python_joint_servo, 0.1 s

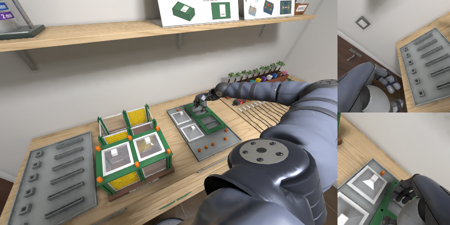R joints 51 95 -75 97 78 -30 20, 455 -568 168, 0 0 -100, 99 -16 0, 37, tips 15 22 124, 21 73 125, 4 75 125, -13 77 122, -28 79 109. L joints 63 96 -50 131 78 -69 40, 420 370 351, 0 0 -100, -100 0 0, 18, tips 15 -30 124, 24 -63 125, 6 -64 126, -10 -40 66, -22 -39 59. Torso joints 837. Base. Head -38 44. Camera 115 -51 693, 57 -45 -69, -62 -78 0
right.servo_j([0.892, 1.661, -1.311, 1.686, 1.356, -0.520, 0.349])
right.gripper.move(0.037)
right.move_thumb(0.015, 0.022, 0.124)
right.move_index(0.021, 0.073, 0.125)
right.move_middle(0.004, 0.075, 0.125)
right.move_ring(-0.013, 0.077, 0.122)
right.move_little(-0.028, 0.079, 0.109)
left.servo_j([1.097, 1.672, -0.864, 2.293, 1.360, -1.203, 0.702])
left.gripper.move(0.018)
left.move_thumb(0.015, -0.030, 0.124)
left.move_index(0.024, -0.063, 0.125)
left.move_middle(0.006, -0.064, 0.126)
left.move_ring(-0.010, -0.040, 0.066)
left.move_little(-0.022, -0.039, 0.059)
torso.move(0.837)
base.move(0.000, 0.000, 0.000)
head.move(-0.672, 0.761)

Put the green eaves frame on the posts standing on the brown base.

right.servo_j([0.853, 1.576, -1.341, 1.488, 1.481, -0.445, 0.197])
right.gripper.move(0.044)
right.move_thumb(0.015, 0.017, 0.124)
right.move_index(0.021, 0.077, 0.125)
right.move_middle(0.004, 0.076, 0.125)
left.servo_j([1.097, 1.671, -0.864, 2.292, 1.360, -1.204, 0.702])
left.move_middle(0.006, -0.065, 0.125)
left.move_ring(-0.010, -0.041, 0.065)
left.move_little(-0.021, -0.039, 0.059)
head.move(-0.670, 0.762)
